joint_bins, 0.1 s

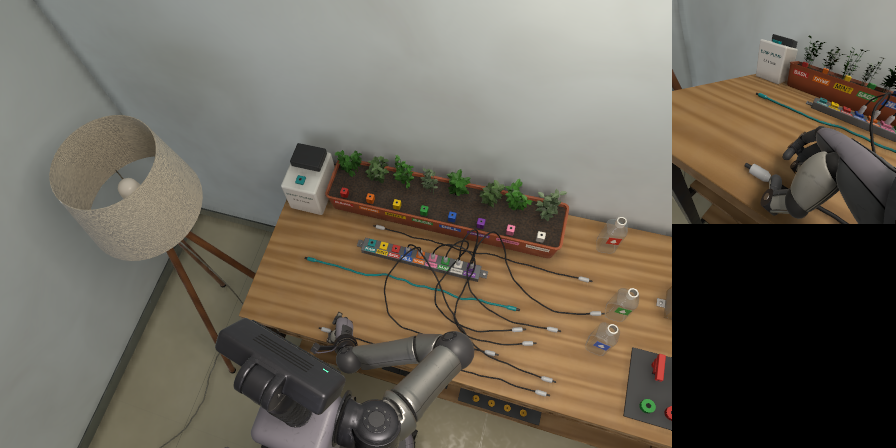R joints 70 28 57 126 -4 65 -37, 329 92 830, -1 54 -84, 100 1 0, 14, tips 14 20 91, 14 58 91, 6 36 63, -8 34 56. Torso joints 821. Base. Camera -33 -305 2460, 38 27 -89, 33 -93 -15

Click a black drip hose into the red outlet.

125 124 128 122 126 128 130 28 128 129 128 128 127 128 128 128 128 128 128 128 128 128 128 128
